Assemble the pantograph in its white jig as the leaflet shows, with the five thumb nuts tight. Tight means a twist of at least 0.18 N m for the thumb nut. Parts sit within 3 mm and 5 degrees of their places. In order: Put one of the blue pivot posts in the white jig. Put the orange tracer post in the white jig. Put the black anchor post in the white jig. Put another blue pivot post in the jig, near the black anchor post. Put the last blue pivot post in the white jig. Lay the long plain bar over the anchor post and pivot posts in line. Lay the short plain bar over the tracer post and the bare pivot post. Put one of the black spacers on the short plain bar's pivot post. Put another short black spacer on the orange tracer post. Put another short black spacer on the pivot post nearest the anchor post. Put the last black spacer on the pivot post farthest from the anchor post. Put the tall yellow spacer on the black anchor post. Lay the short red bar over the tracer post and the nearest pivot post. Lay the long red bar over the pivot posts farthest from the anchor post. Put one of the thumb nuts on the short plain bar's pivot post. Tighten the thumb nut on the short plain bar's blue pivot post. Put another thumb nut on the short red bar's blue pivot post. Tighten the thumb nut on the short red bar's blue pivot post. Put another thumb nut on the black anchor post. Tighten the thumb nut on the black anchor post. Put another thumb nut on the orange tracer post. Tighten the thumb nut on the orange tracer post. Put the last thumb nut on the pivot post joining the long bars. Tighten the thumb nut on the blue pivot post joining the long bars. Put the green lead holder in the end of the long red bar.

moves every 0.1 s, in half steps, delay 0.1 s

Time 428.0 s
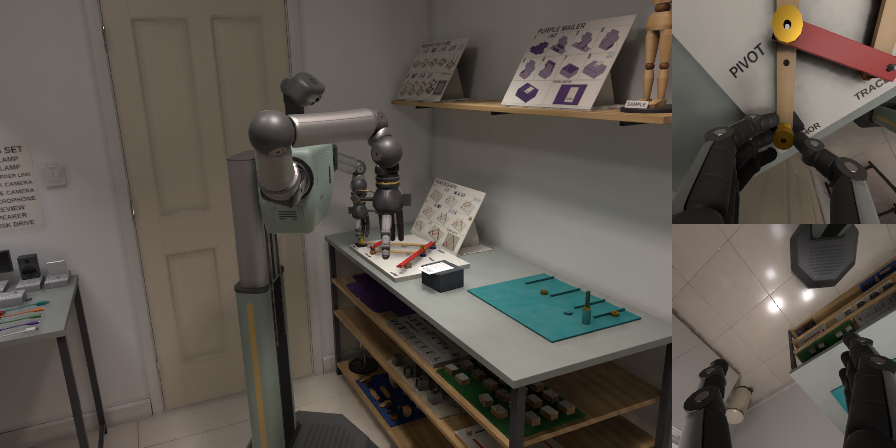C515 R527605577500600499522501598126t500425645i523574647m500574647r477574647e462528546 L518680848499600501448500415020t500519644i523487645m500482647r477486645e461570821

L499498503500612500500i500501500m500510497r500501500
L499498503500614500500i500501500r500501500e513476502
L499498503500614500500
L499498503502612499500m500511497
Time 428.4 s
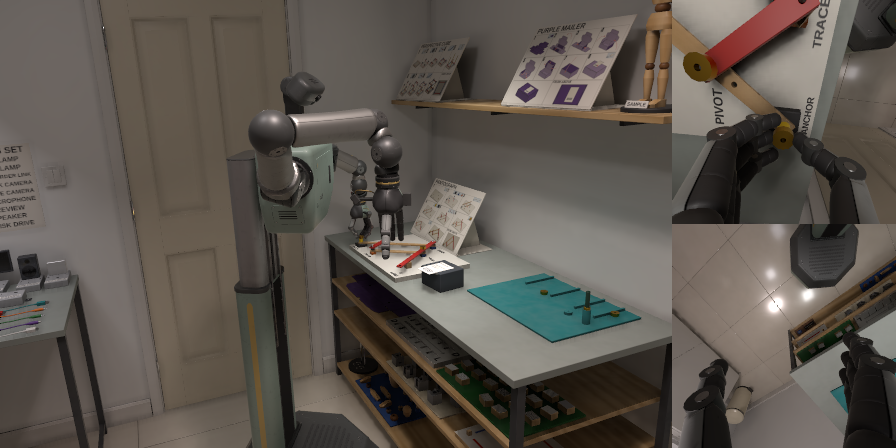C515 R527605577500600499522501598126t500425645i523574647m500574647r477574647e462528546 L518680848499600501402499481020t500518644i523488645m500481647r477488645e464565821

L500498500499614498500
L500498500500612500500e515482501
L499500503500612500500t500491497
L500500500500612500500t500492497
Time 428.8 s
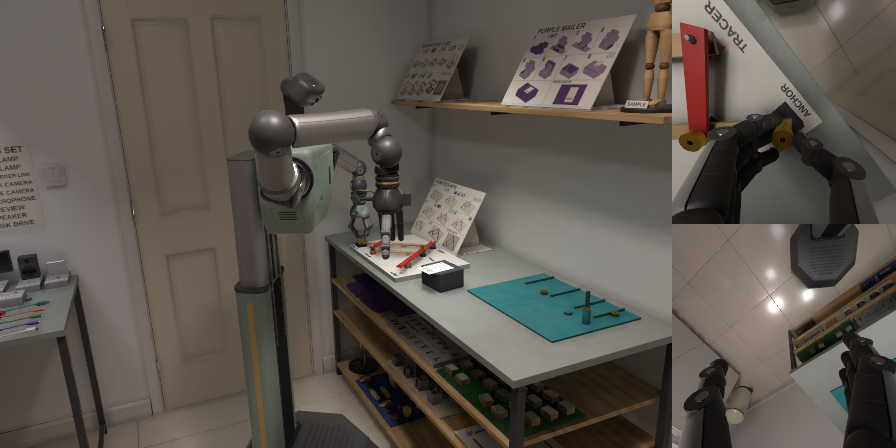C515 R527605577500600499522501598126t500425645i523574647m500574647r477574647e462528546 L518680849499600501420499559019t500518644i523488645m500481647r477488645e468560821

L500498500500612500500t500493498m500511497
L500498500499610498500r500499501
L500500500499612498500t500494498i500499500e516482499
L499500498502612499500m500510497
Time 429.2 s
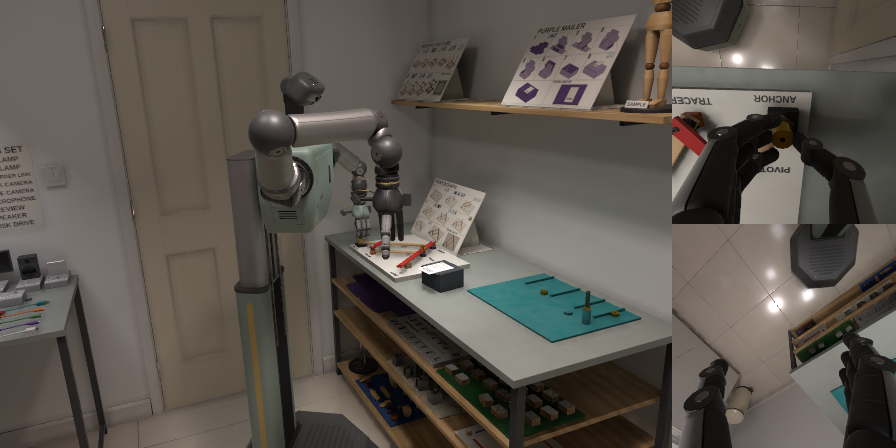C515 R527605577500600499522501598126t500425645i523574647m500574647r477574647e462528546 L518680849499600501480499598020t500518644i523488645m500481647r477488645e471556821

L499498498502610499500i500499501m500509498
L499500498500610500500t500495499i500499501r500499500e518484498
L499500498500610500500m500510497
L499498498499612498500t500496499m500508497
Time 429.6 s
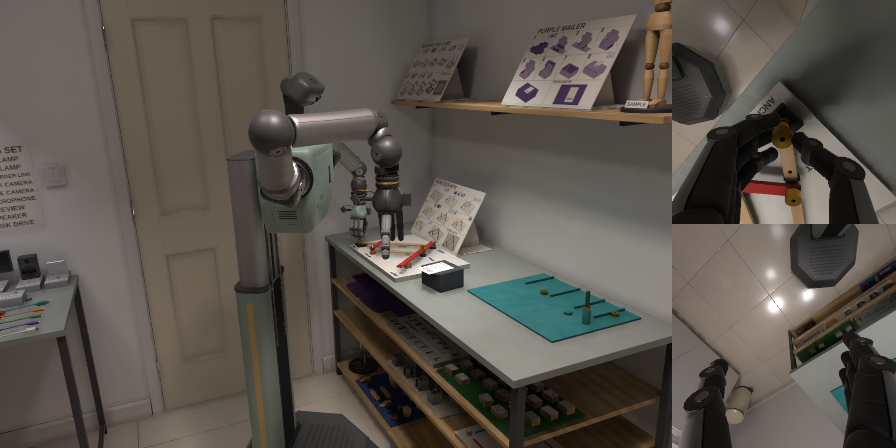C515 R527605577500600499522501598126t500425645i523574647m500574647r477574647e462528546 L518680849499600501567500574020t500518644i523487645m500480647r477487645e476551821

L497500499499610498500t500497499i500499500
L497500499500612500500m500508498r500499500e516486497
L497498497502610499500t500498499m500507498
L497500499499610498500t500497499m500509498
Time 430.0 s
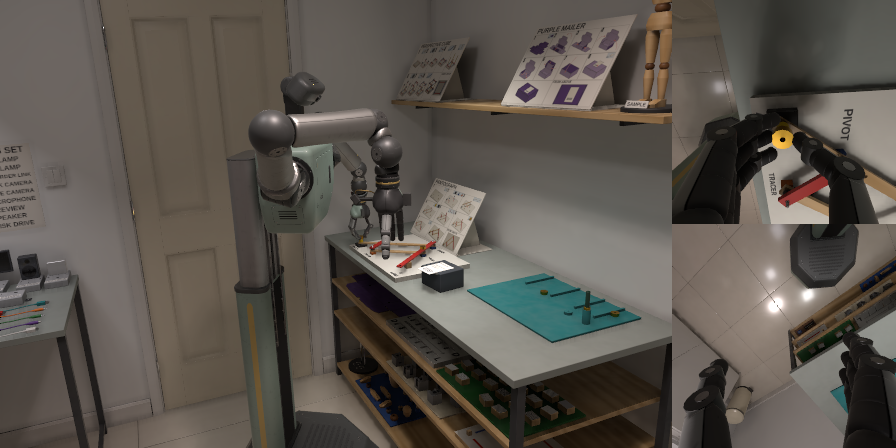C515 R527605577500600499522501598126t500425645i523574647m500574647r477574647e462528546 L519680849499600501600501501020t500518645i523486646m500480647r477486645e481548820

L497500499499610498500t500496499
L497500499500610500500t500495498m500510497
L497500497500610500500t500494498i500501500r500501500e520490496
L497500497499602498500t500495499m500507498
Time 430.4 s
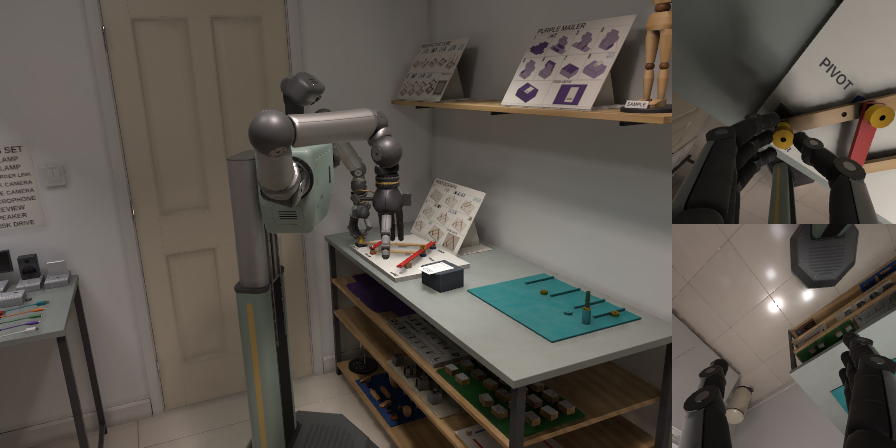C515 R527605577500600499522501598126t500425645i523574647m500574647r477574647e462528546 L518680849499600501575501434020t500519645i523486646m500481647r477485645e485545819

L497498499499566498500t500499500i500501500m500502500r500501500
L497498499500524500500t500501500i500499500m500499500r500499500
L497500499t500501500i500498500r500498500
L497500499500500500500t500501500m500499500
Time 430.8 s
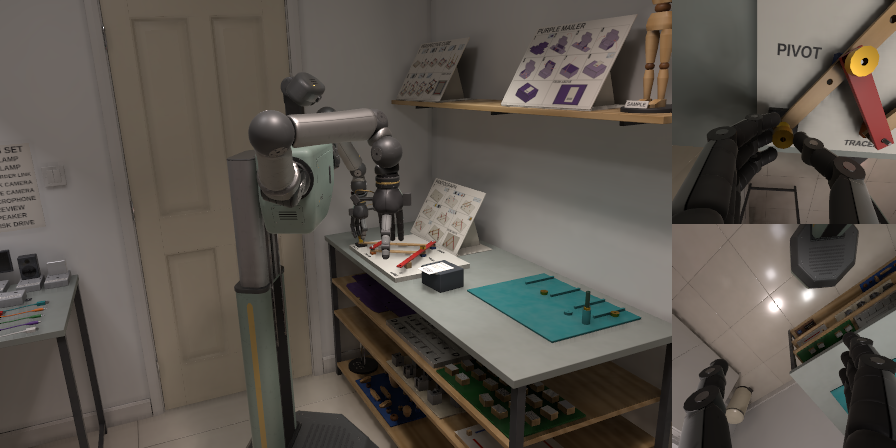C515 R527605577500600499522501598126t500425645i523574647m500574647r477574647e461528546 L518680848499600501535501406022t500519645i523486646m500480648r477486645e488544819

Lt500502500i500498500r500498500
Lt500504500i500496500m500497500r500496500
Lt500506500i500493501m500495500r500493501
Li500493501m500496499
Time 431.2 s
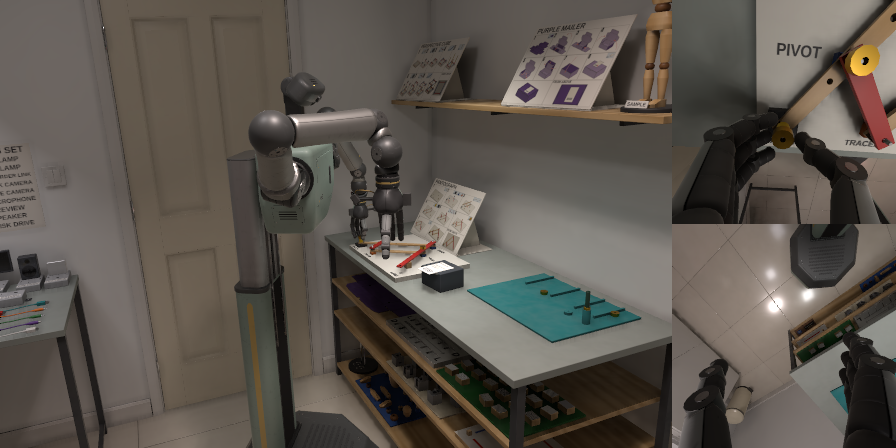C515 R527605577500600499522501598126t500425645i523574647m500574647r477574647e461528546 L518680848499600500535501406026t500522645i523483646m500478648r477483646e488544819

Lt500503500i500494501m500498499r500495501
Lm500500499
Lr500498500
hold
hold
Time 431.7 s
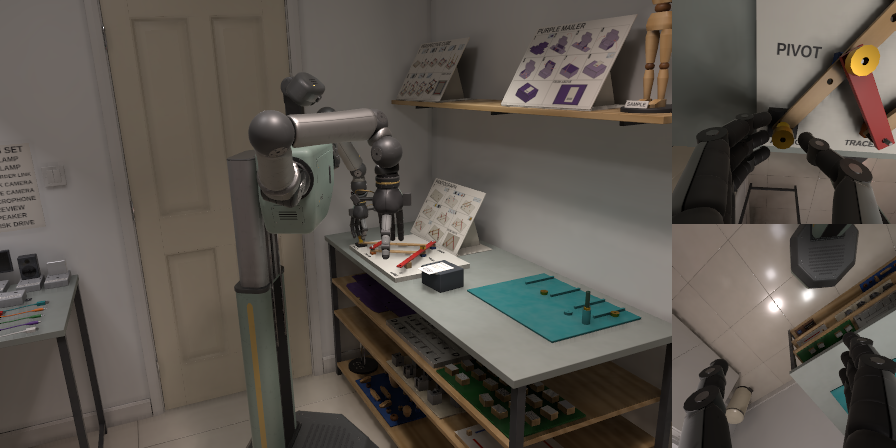C515 R527605577500600499522501598126t500425645i523574647m500574647r477574647e461528546 L518680848499600500535501407032t500525645i523477647m500476646r477477646e488544819

L497498499500454500500
L498498501500408500500
L500498500502392499500e475514506
L498498501500390500500
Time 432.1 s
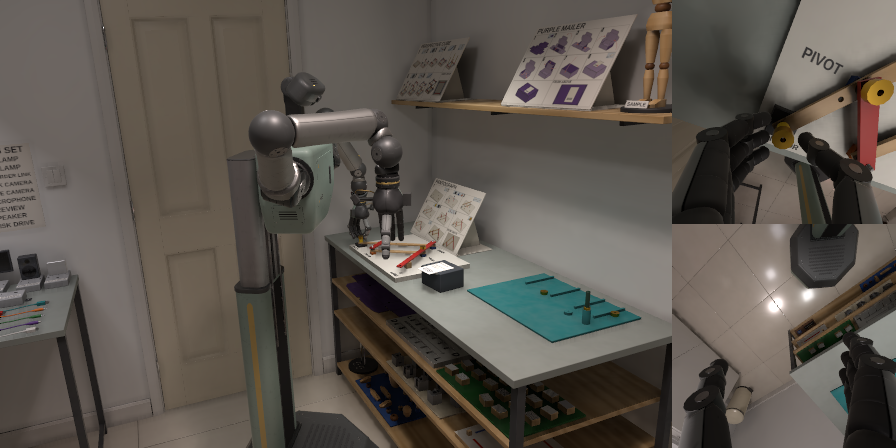C515 R527605577500600499522501598126t500425645i523574647m500574647r477574647e461528546 L518680849499600500572501430032t500526645i523477647m500476646r477476646e486545819

L499498498500390500500
L498498501501388502500
L498498501501388502500e476516504
L498498501500390500500
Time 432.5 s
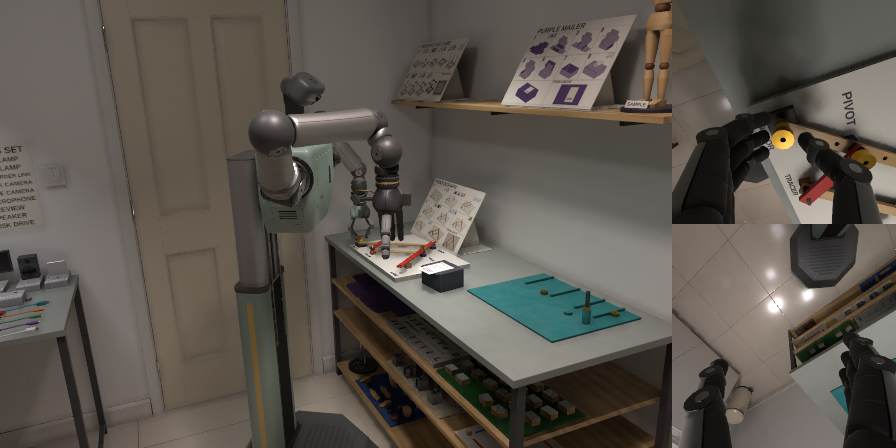C515 R527605577500600499522501598126t500425645i523574647m500574647r477574647e462528546 L518680849499600501600501506032t500526645i523477647m500476646r477476646e481547820

L498498501500390500500
L498496501500388500500e478518503
L497498499500388500500
L497498499500390500500
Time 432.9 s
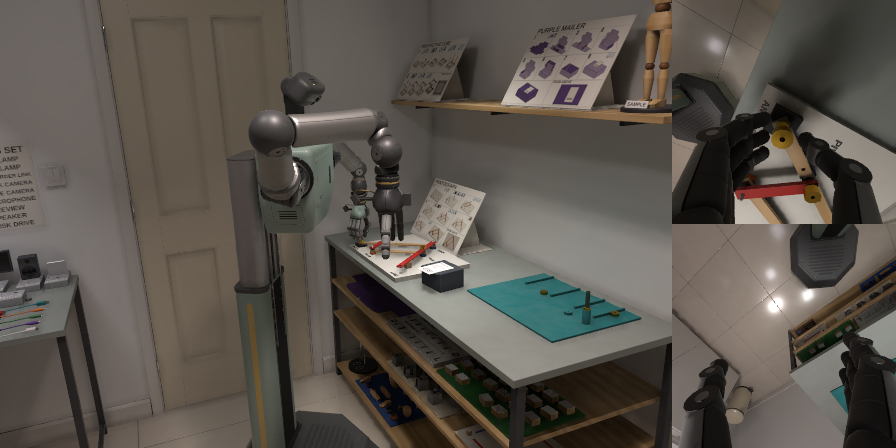C515 R527605577500600499522501598126t500425645i523574647m500574647r477574647e461528546 L519680849500600501555500584032t500526645i523477647m500476646r477476646e475552821

L496498499501390502500e480520502
L498498501501390502500
L498498501500388500500
L497498499500388500500
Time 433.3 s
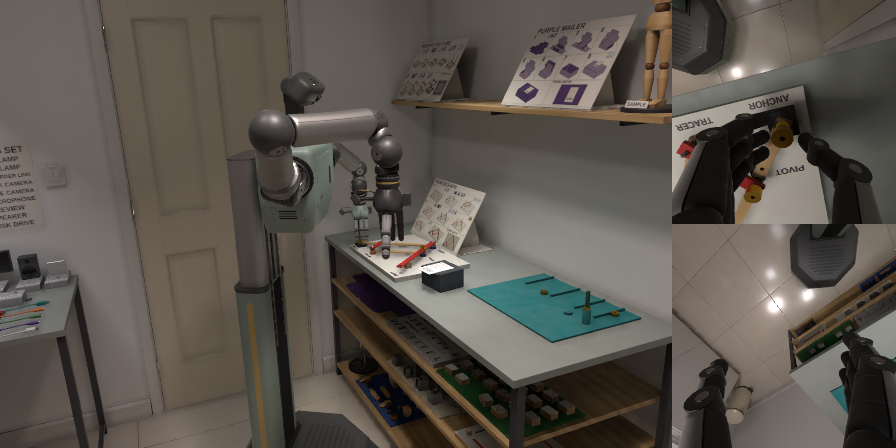C515 R527605577500600499522501598126t500425645i523574647m500574647r477574647e462528546 L518680849499600501476499597032t500526645i523477647m500476646r477476646e471556821

L497498499500388500500e479524501
L497498499500390500500
L496498499500390500500
L497496499500388500500e483524499
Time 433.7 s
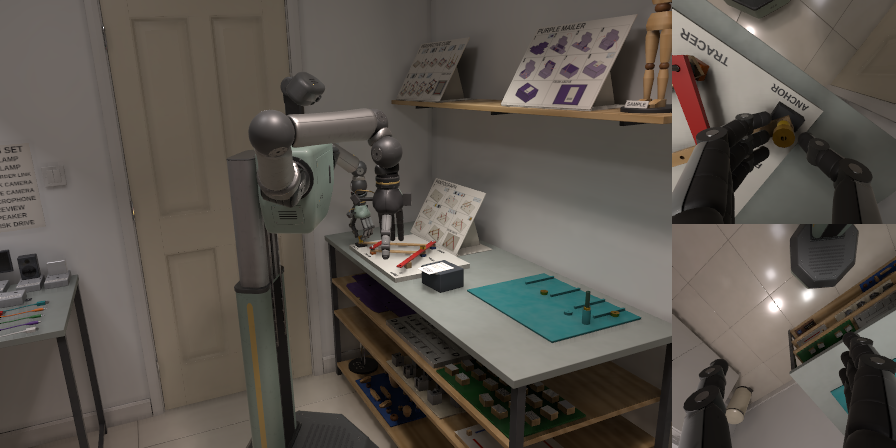C515 R527605577500600499522501598126t500425645i523574647m500574647r477574647e462528546 L518680849499600501412499547032t500526645i523477647m500476646r477476646e467561821

L499498498500390500500
L497498499500392500500e483528499
L497498499500390500500
L499498498500388500500
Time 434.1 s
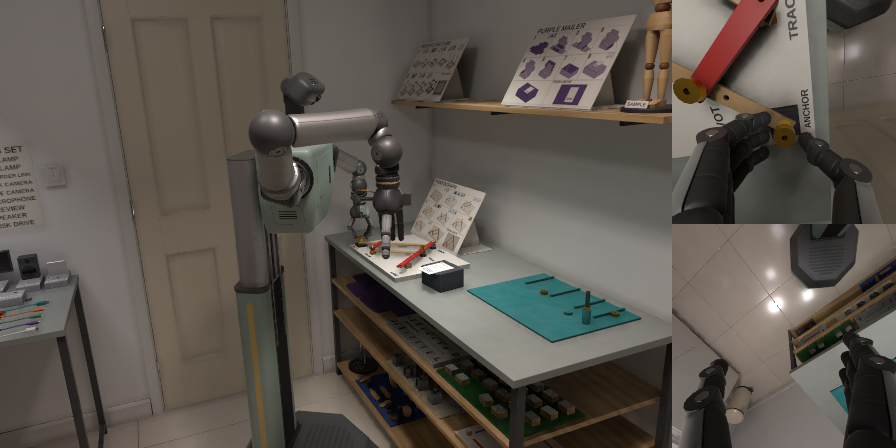C515 R527605577500600499522501598126t500425645i523574647m500574647r477574647e462528546 L518680849499600501403499477032t500526645i523477647m500476646r477476646e464565821

L497498499500388500500e483528499
L497496499500388500500t500498500i500502500m500501500r500501500
L497498499500390500500t500494500i500505500m500505500r500505500
L499498498500398500500e488530496
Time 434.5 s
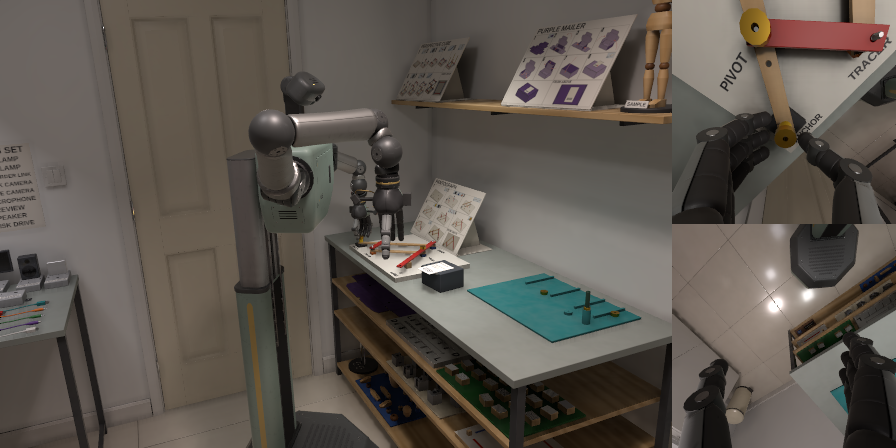C515 R527605577500600499522501598126t500425645i523574647m500574647r477574647e462528546 L518680848499600500461500408030t500524645i523478647m500477646r477477646e461572821

L500498500500438500500t500494500i500505500
L500498500500478500500t500499500i500504500m500505500r500505500
Lt500497499i500501500m500501500r500501500
Lt500492497i500502499m500502499r500502499
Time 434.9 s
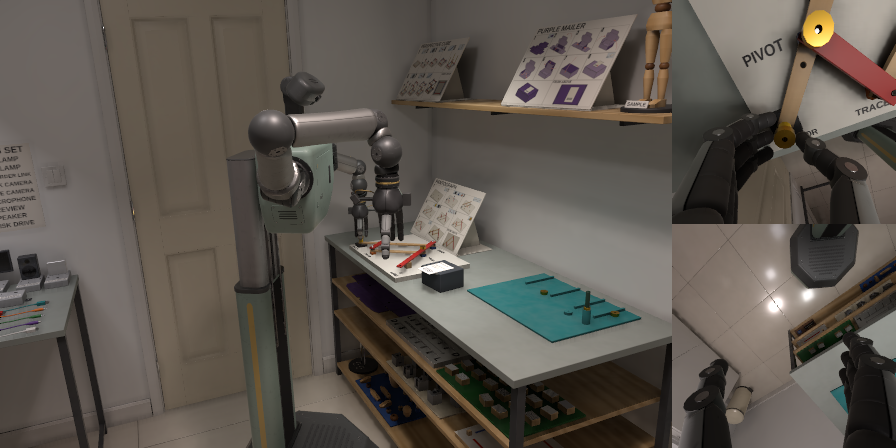C515 R527605577500600499522501598126t500425645i523574647m500574647r477574647e462528546 L518680848499600500489500401024t500522646i523483647m500481647r477482646e460575820

Lt500487495i500503498m500503498r500503498
Lt500485494i500505498m500505498r500504498
L498498501501524497500t500487495
L498498501501568497500m500507498r500503500
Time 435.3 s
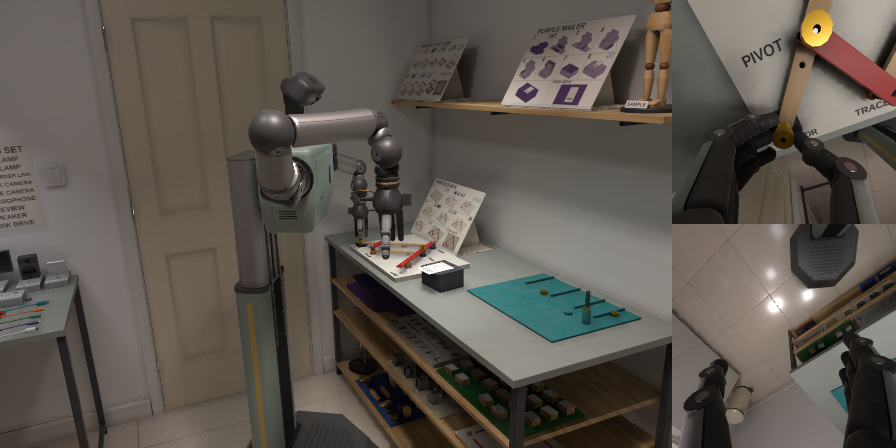C515 R527605577500600499522501598126t500425645i523574647m500574647r477574647e462528546 L518680848499600500486500401021t500519644i523486645m500480646r477485645e460575820

L497498503500600500500m500508498
L499498503500612500500t500490497
L499498503500612500500i500501500e516474503
L499498503500612500500m500508498
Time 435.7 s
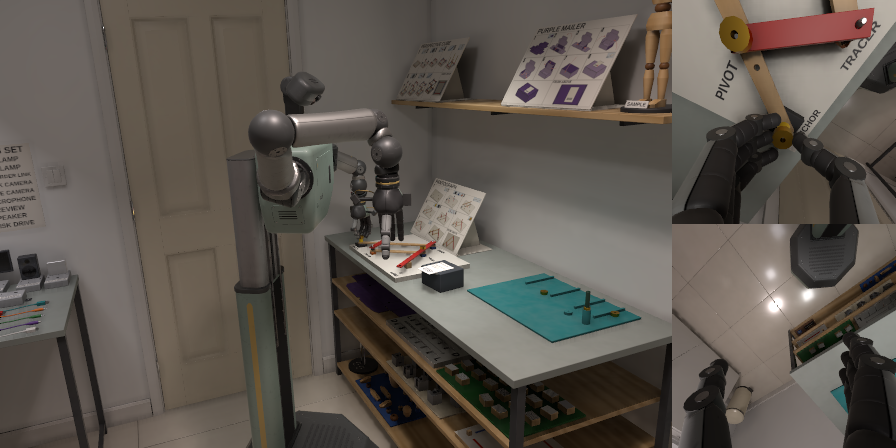C515 R527605577500600499522501598126t500425645i523574647m500574647r477574647e462528546 L518680848499600500419499442020t500518644i523488645m500481646r477487645e462568821

L499498503500614500500t500489497i500501500m500509498r500501500
L499500503499614498500i500501500e515476501
L501500502499614498500t500490497
L501498502502614499500t500492497m500508498
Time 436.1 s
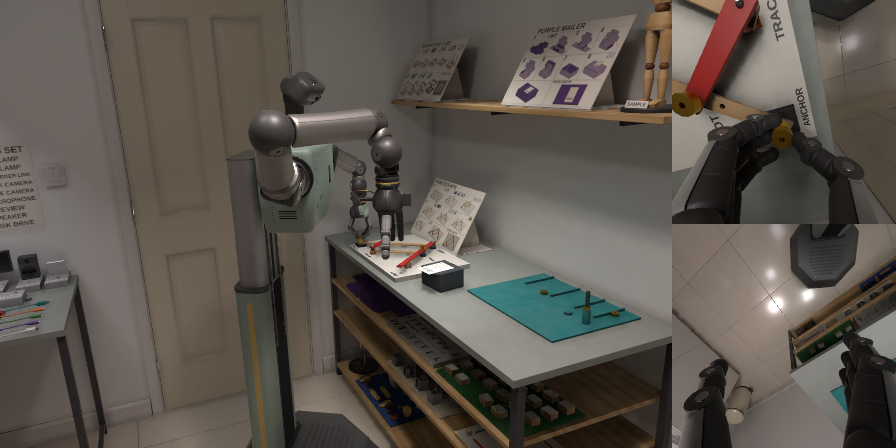C515 R527605577500600499522501598126t500425645i523574647m500574647r477574647e462528546 L518680849499600500401499511019t500517644i523489645m500480647r477488645e465564821

L500500500502612499500t500495498i500499500m500507498r500499500e517478501
L500500500500612500500t500496499i500498501r500498501
L500500500500612500500t500497499i500497501m500506498r500497501
L499500498500612500500t500497499e521480499
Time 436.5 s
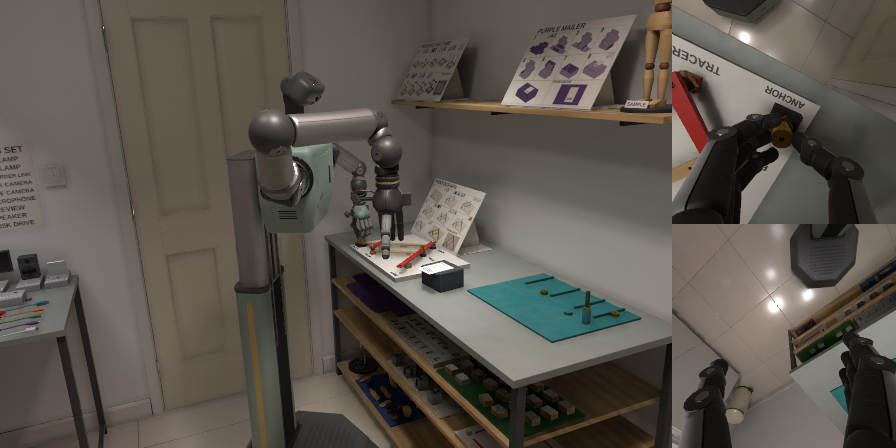C515 R527605577500600499522501598126t500425645i523574647m500574647r477574647e462528546 L518680849499600501451499587020t500517645i523487645m500480647r477487645e470558821

L499498498500610500500t500497499
L499498498500610500500m500507498
L497500499500612500500m500508498e516484499
L497500499499610498500t500496499
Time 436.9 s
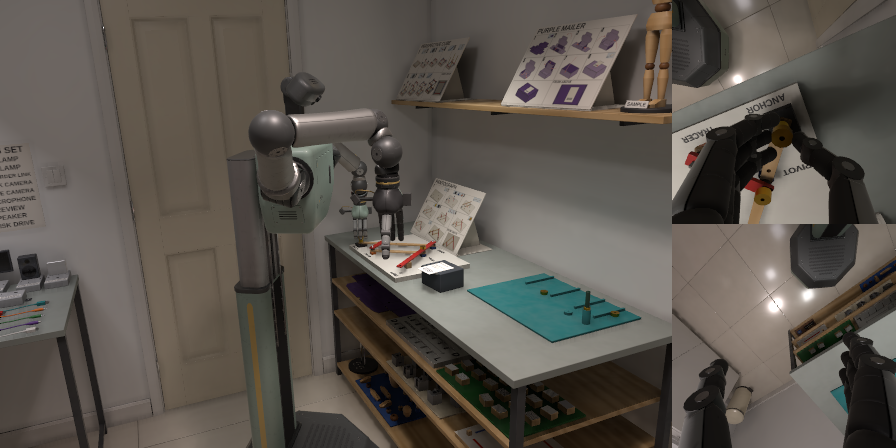C515 R527605577500600499522501598126t500425645i523574647m500574647r477574647e462528546 L518680849499600501531499595020t500518645i523486645m500480647r477486646e474554821

L497498499499610498500i500501500
L497498499500610500500
L497500499500612500500
L497500499500610500500e520486498
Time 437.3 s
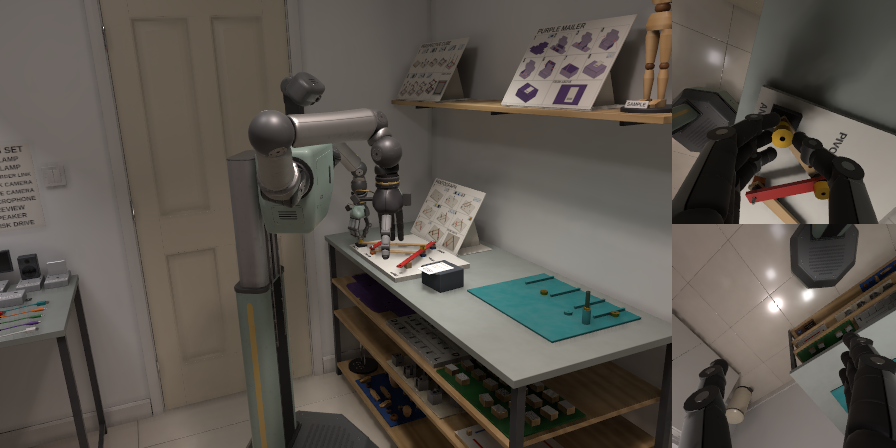C515 R527605577500600499522501598126t500425645i523574647m500574647r477574647e461528546 L519680849499600500591501541020t500518645i523487645m500480647r477486646e479549821

L497500499499610498500m500507498
L496500499499610498500i500499500m500506499
L496500499501612497500t500496499e518488496
L496500499502612499500m500506498
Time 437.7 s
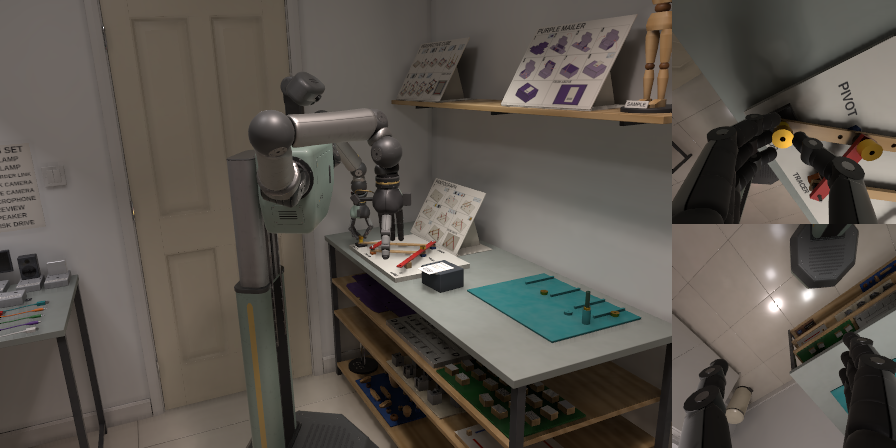C515 R527605577500600499522501598126t500425645i523574647m500574647r477574647e461528546 L518680848500600500592500461020t500518645i523487645m500481647r477486646e483546820

L497500499500610500500t500496499
L497500499500610500500
L497500499499586498500t500498499m500503499e514492498
L497500499499542498500t500501500m500500501
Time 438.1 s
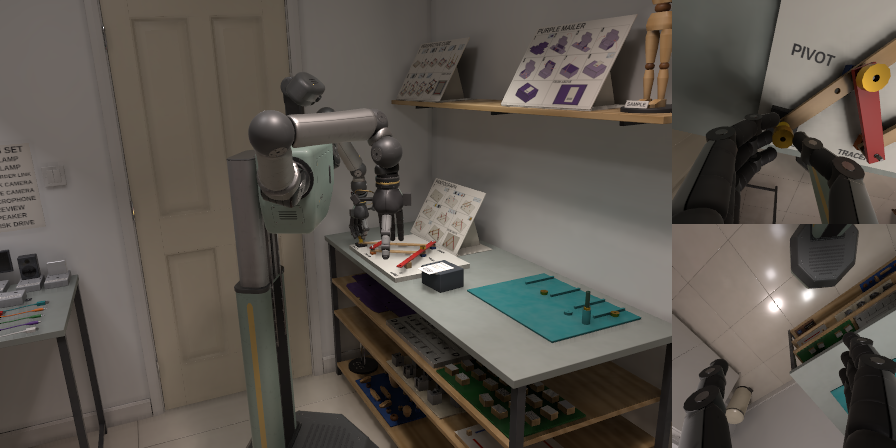C515 R527605577500600499522501598126t500425645i523574647m500574647r477574647e461528546 L518680848499600501540501409021t500518645i523486645m500481646r477486646e487544819

Lm500499500
Lt500501500i500499500r500499500
Lt500501500i500498500m500499500r500498500
Lt500501500i500497500m500498500r500497500
Lt500506500i500494500m500495500r500494500
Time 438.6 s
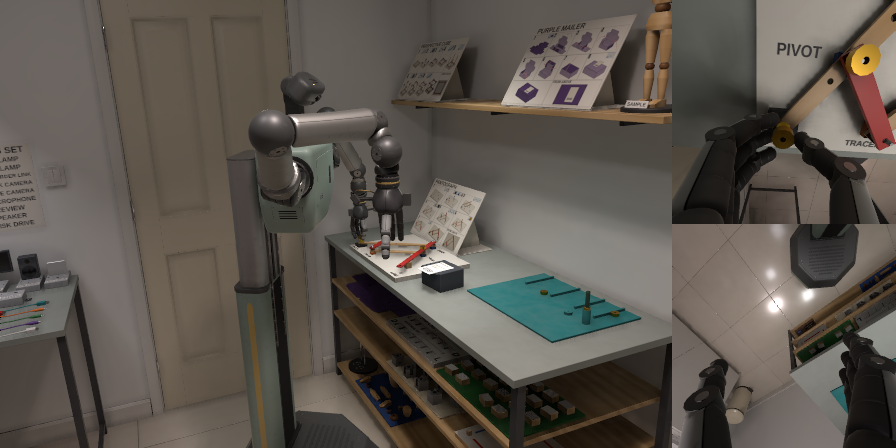C515 R527605577500600499522501598126t500425645i523574647m500574647r477574647e462528546 L518680848500600500536501407024t500520645i523485645m500479647r477484646e487544819

Li500493501m500495500r500493501
Li500493501m500497500
Lm500500499r500496501
hold
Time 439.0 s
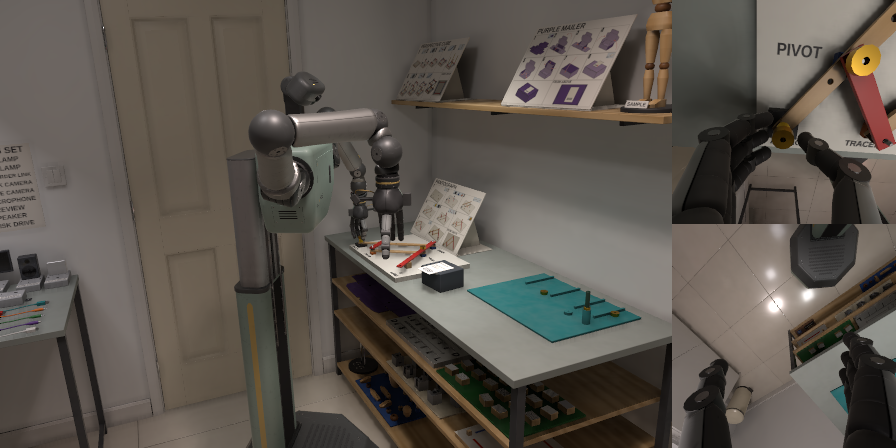C515 R527605577500600499522501598126t500425645i523574647m500574647r477574647e462528546 L518680848500600500536501407033t500526645i523477646m500475646r477477647e487544819

Lm500501500
Lr500499500
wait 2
L498498501500454500500
L498498501501410502500
L498498501501394502500e477516506
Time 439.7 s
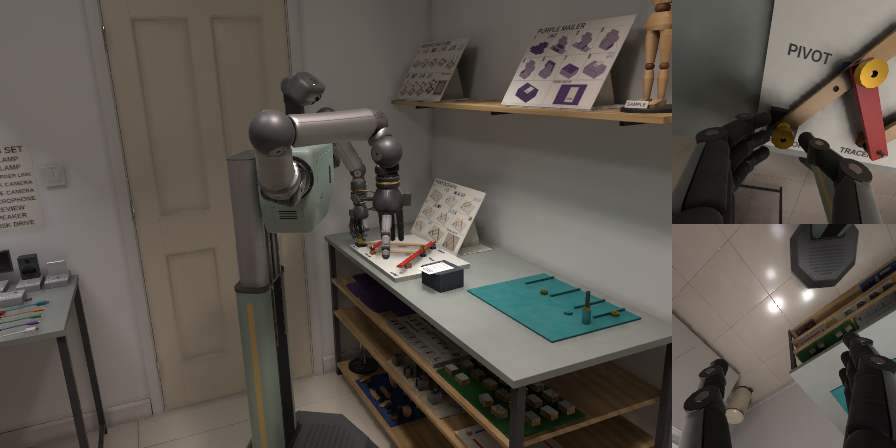C515 R527605577500600499522501598126t500425645i523574647m500574647r477574647e462528546 L518680849500600500556501417033t500526645i523477646m500476647r477476647e487544819

L498498501500392500500
L498496501500390500500
L498496501500390500500
L500498500500392500500e476516504
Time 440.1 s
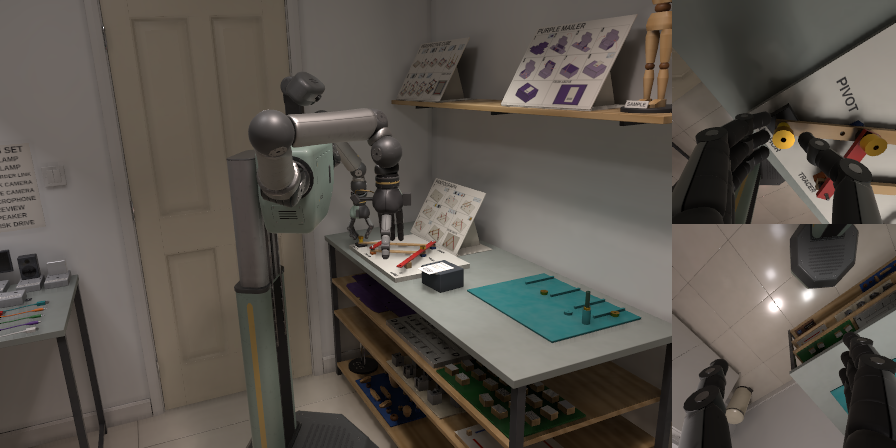C515 R527605577500600499522501598126t500425645i523574647m500574647r477574647e461528546 L518680849500600500600500494033t500526645i523477646m500476647r477476647e481548820

L500498500501392502500
L498498501501392502500
L496498499500392500500
L496498499500392500500e478520503
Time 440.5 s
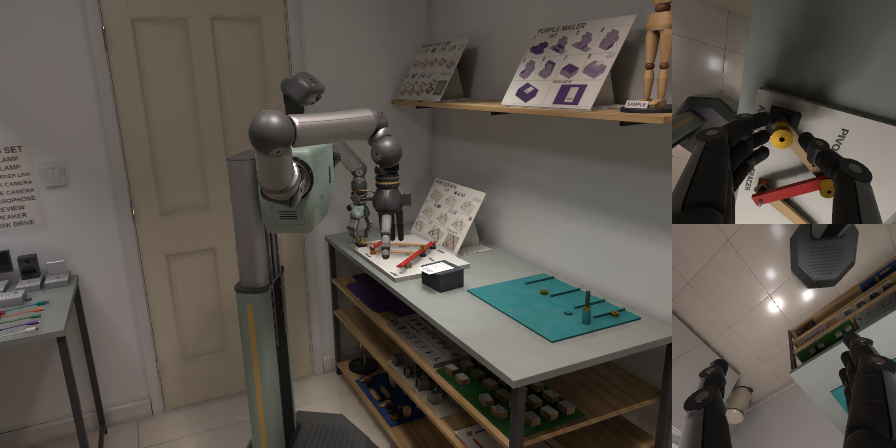C515 R527605577500600499522501598126t500425645i523574647m500574647r477574647e462528546 L518680849500600500573500569033t500526645i523477646m500476647r477476647e477551821

L498498501500392500500
L498498501500392500500
L497498499500392500500e482520502
L497498499500392500500
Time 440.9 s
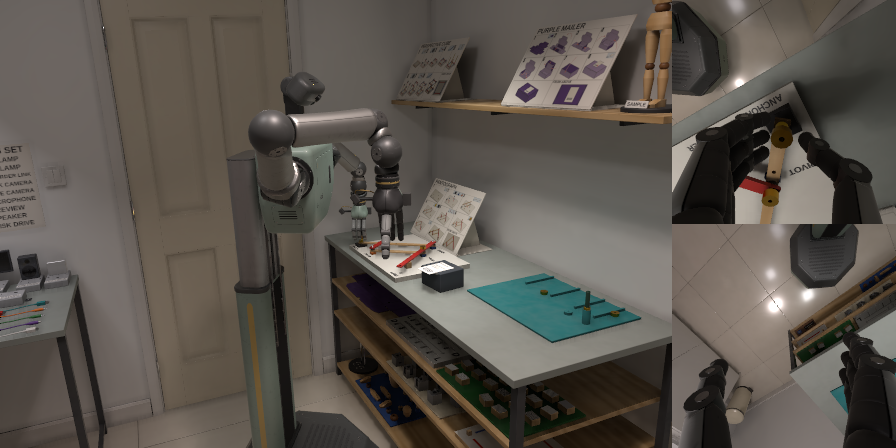C515 R527605577500600499522501598126t500425645i523574647m500574647r477574647e462528546 L518680849500600501500499600033t500526645i523477646m500476647r477476647e472555821

L497498499500394500500
L496498499498392501500e484522501
L497498499500392500500
L497498499500392500500e481526500
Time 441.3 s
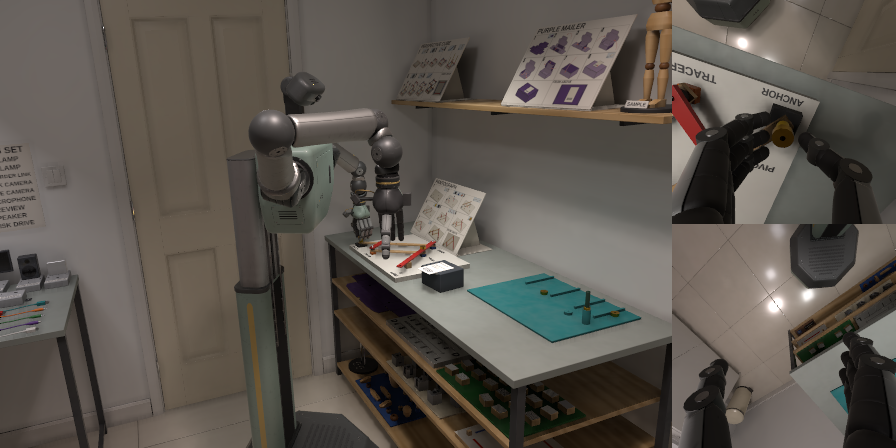C515 R527605577500600499522501598126t500425645i523574647m500574647r477574647e462528546 L518680849500600501428499569033t500526645i523477646m500476647r477476647e468559821

L497496499500392500500
L497496499500392500500
L497498499498392501500e487526500
L497498499498392501500
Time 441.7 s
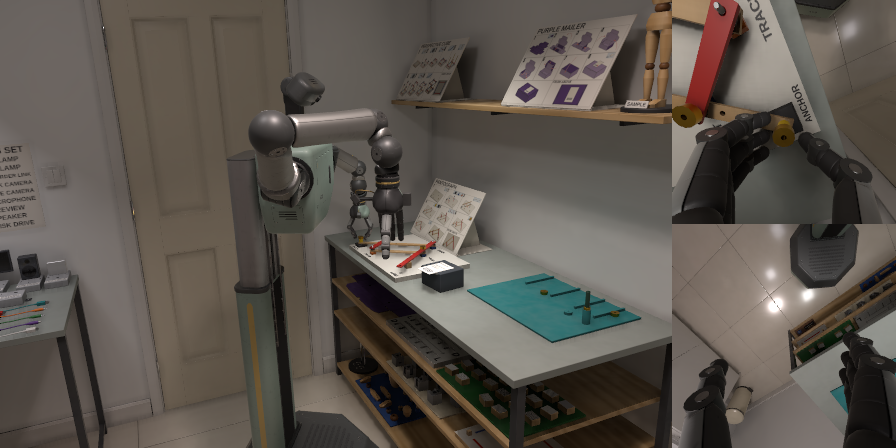C515 R527605577500600499522501598126t500425645i523574647m500574647r477574647e462528546 L518680849500600501400500495033t500526645i523477646m500476647r477476647e464565821

L499498498500390500500
L497498499500390500500e484530497
L499498498500390500500t500497499i500501500m500502500r500502500
L499498498500390500500t500494499i500504500m500505500r500505500
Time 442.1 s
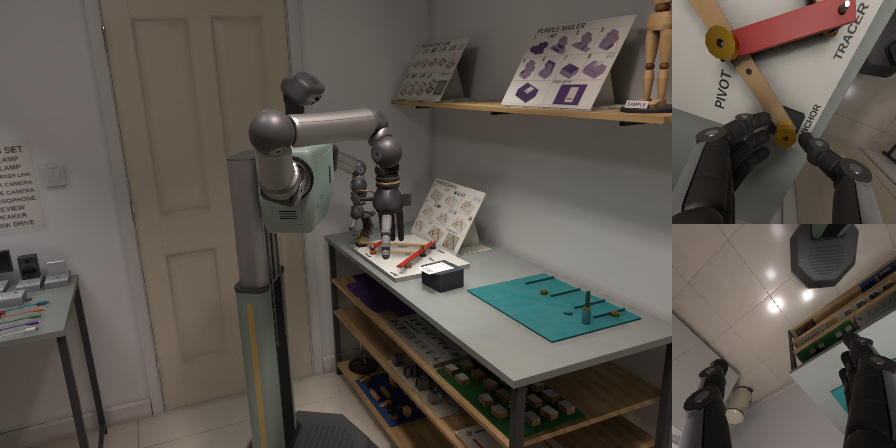C515 R527605577500600499522501598126t500425645i523574647m500574647r477574647e462528546 L518680849500600500428500430033t500526645i523477646m500476647r477476647e462569821

L499498498500400500500m500505500r500505500e488528496
L497498499500438500500t500495500i500504500m500505500r500505500
L498498501500476500500t500501500i500504500m500505500r500504500
Lt500499500i500499500m500501500r500501500
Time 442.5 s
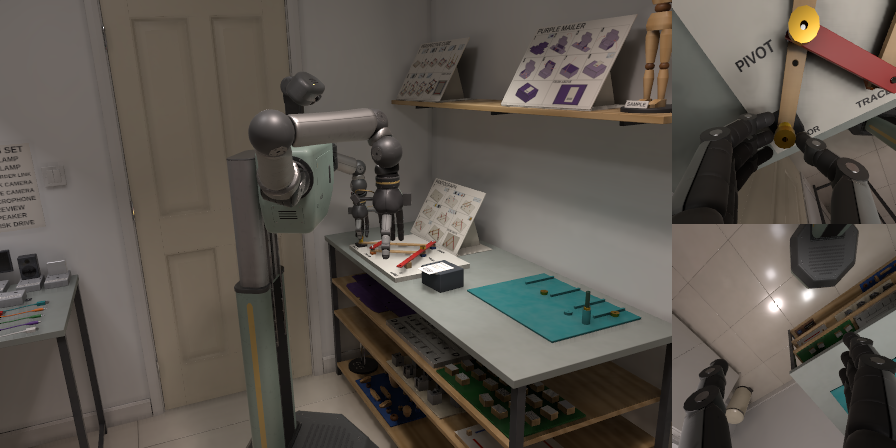C515 R527605577500600499522501598126t500425645i523574647m500574647r477574647e462528546 L518680848499600500479500402023t500522645i523481646m500482647r477482647e460574820

Lt500494498i500501499m500502499r500502499
Lt500489496i500503499m500504498r500504498
Lt500487495i500505498m500505498r500505498
L497498499500524500500i500504499
L498498501502568499500t500488496i500504499m500506498r500503499
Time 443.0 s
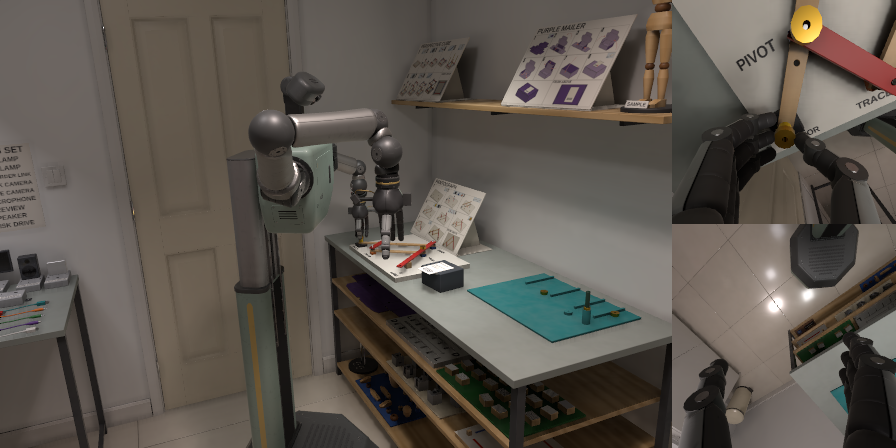C515 R527605577500600499522501598126t500425645i523574647m500574647r477574647e462528546 L518680848499600500477500403020t500520644i523484645m500482646r477486645e460574820

L498498501502598499500m500507498
L498498501500610500500t500490497m500508498e509476503
L499498503500610500500t500490497r500501500
L499498503499610498500m500509497r500501500
